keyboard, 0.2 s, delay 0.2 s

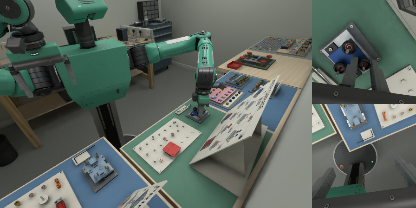R -329 215 419, 0 100 0, -85 0 -52, 110. L 202 510 634, 0 100 0, -6 0 -100, 23. Camera 556, -3 58 82, 100 5 0

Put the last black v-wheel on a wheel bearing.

L> f1 z15
